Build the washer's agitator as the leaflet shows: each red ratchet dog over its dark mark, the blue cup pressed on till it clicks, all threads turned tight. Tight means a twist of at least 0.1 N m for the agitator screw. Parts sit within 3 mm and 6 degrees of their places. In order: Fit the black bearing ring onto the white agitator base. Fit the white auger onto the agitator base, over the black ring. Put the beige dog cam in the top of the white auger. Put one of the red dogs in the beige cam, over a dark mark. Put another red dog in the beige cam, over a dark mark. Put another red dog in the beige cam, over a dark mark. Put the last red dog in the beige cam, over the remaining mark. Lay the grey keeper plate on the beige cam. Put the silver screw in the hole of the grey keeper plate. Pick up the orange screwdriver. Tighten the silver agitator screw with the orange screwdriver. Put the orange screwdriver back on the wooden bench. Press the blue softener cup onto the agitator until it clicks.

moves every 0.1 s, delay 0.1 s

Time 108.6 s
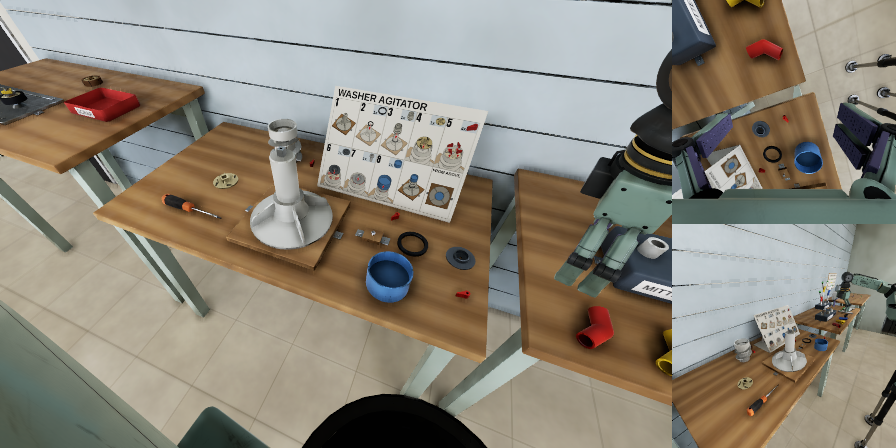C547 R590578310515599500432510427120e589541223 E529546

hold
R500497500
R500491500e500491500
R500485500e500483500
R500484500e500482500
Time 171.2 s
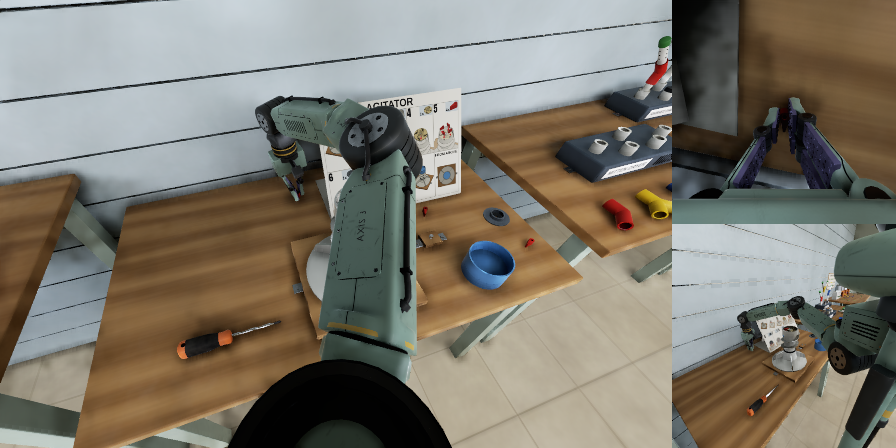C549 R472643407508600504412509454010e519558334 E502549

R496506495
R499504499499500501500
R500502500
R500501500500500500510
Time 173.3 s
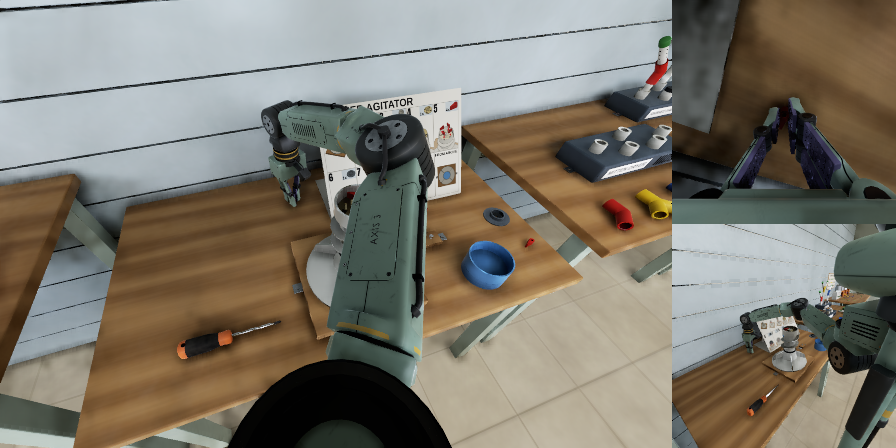C549 R470644404500600500425500434010e523560334 E502549

R500500500500500500497
hold
hold
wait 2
R500495500
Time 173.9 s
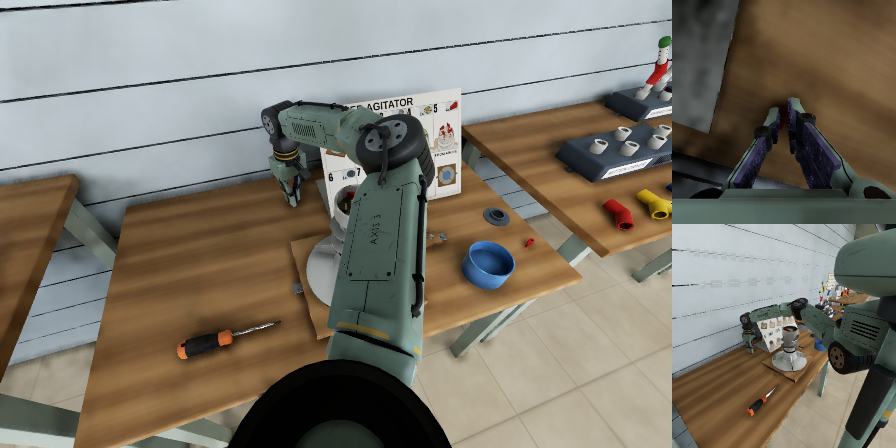C549 R470644404500600500425500434010e523560334 E502549

R500489500
R501478500500499500500e500486497
R502467498500496500500e503481495
R504456494500486500500e508477492
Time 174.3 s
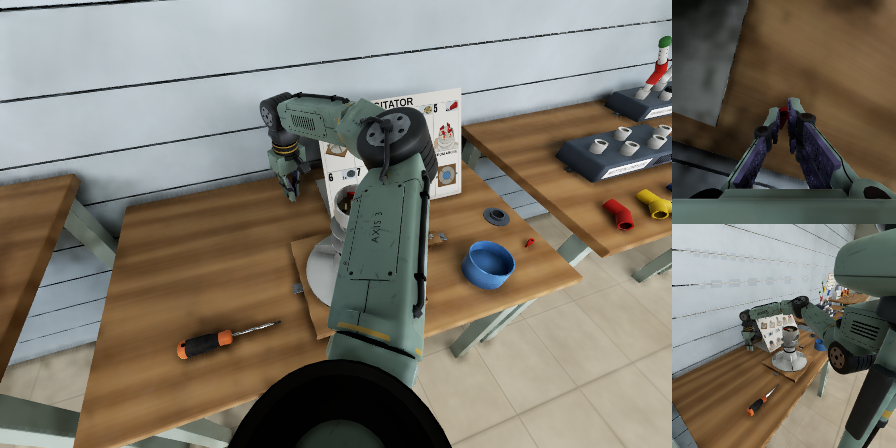C549 R470635403500600501427501432010e523555332 E502549

R506451489499476500500e512475489
R509446485499468500500e519481488
R511445481499463500500e525492489
R514445477500461500500e528493487
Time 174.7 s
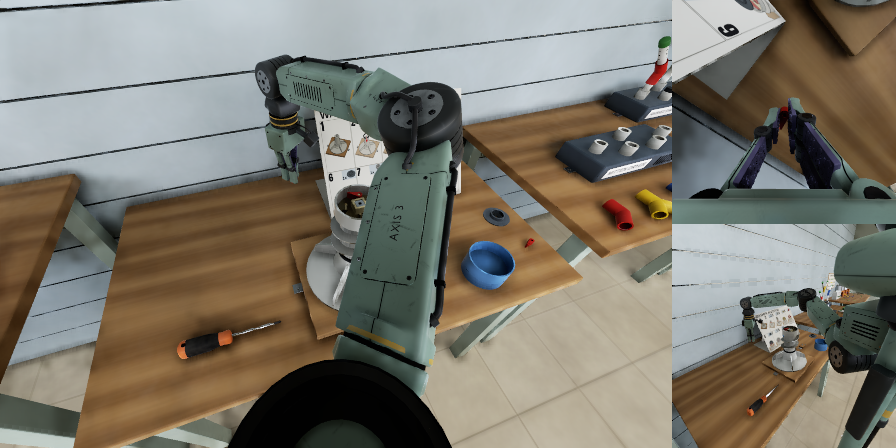C549 R474613397500600500462500407010e531547327 E502549

R516447474500460500500e527488484
R518447469499459500500e528493484
R520450467499459499500e527493483
R522454464499459499500e527489479
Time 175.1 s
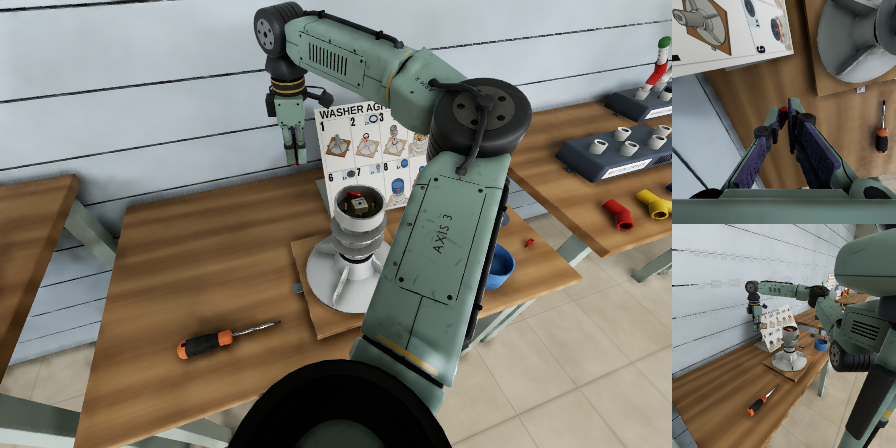C549 R481591385500600501521501402010e543543320 E502549

R523456461499459500500e527487476
R525461458499458500500e529491474
R527467455499458500500e530493472
R528479453499459499500e532498470
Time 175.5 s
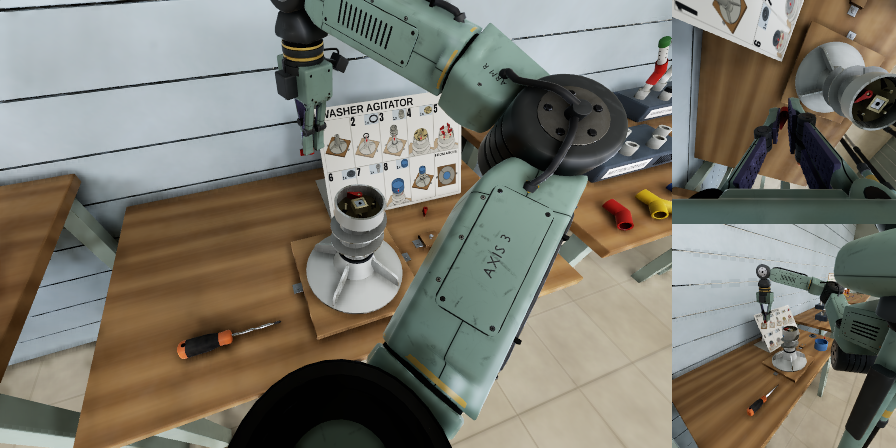C549 R491574367500600501573501432010e556539309 E502549

R529489451499459499500e534506470
R527503454498463500500e533517474
R524513459498468500500e531516471
R518523470499476500500e524510473
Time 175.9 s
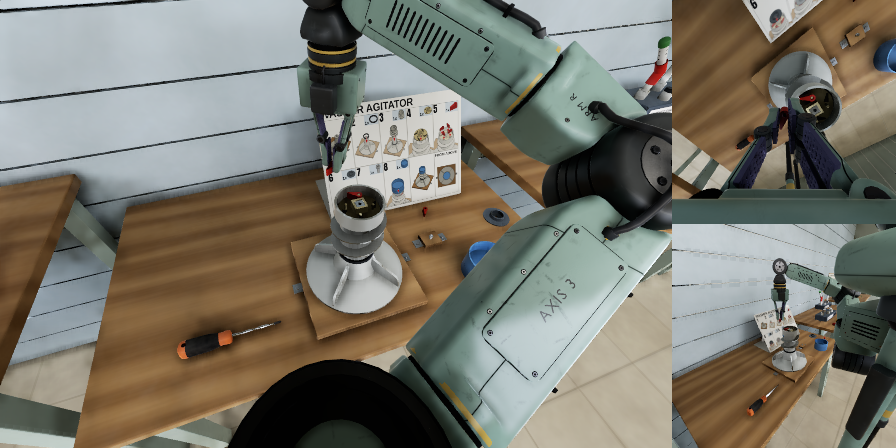C549 R503573348500600501598500480010e570543295 E502549

R511526481499486500500e516510482
R505521491499493500500e509511493
R502515497
hold
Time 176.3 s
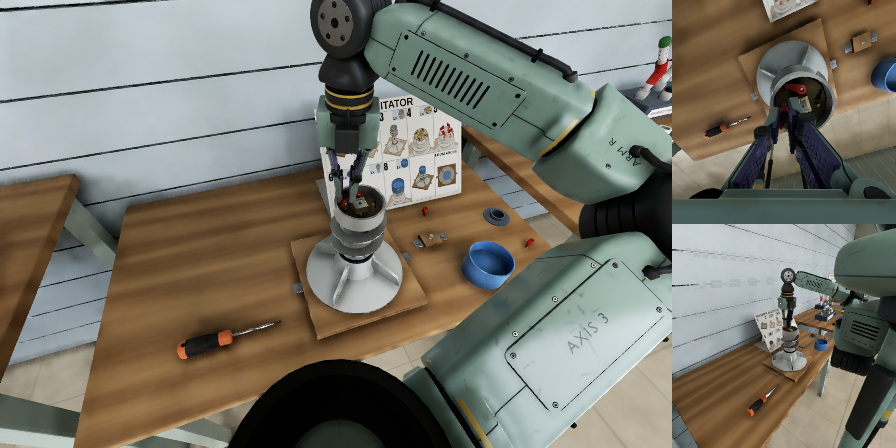C549 R506582342500600501600500494010e575547291 E502549

hold
R500500500
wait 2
R500502500
R500503500500499500500
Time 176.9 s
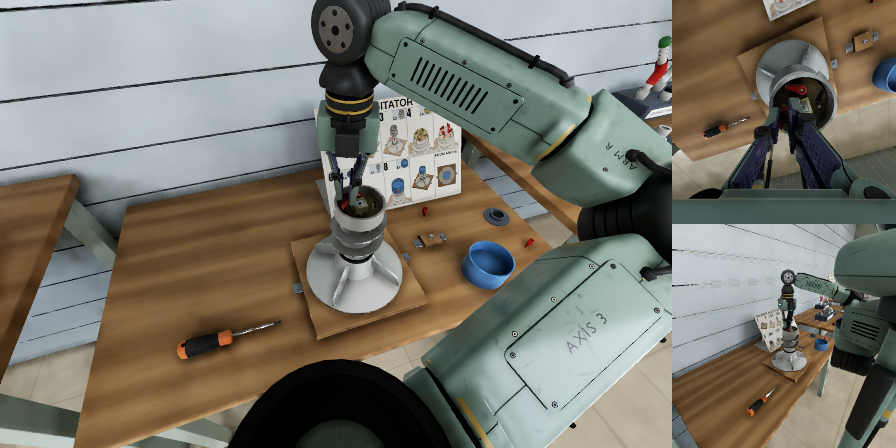C549 R506583342500600500600500493010e575548291 E502549

R500505500500498500500
R500506500
R500505500
hold
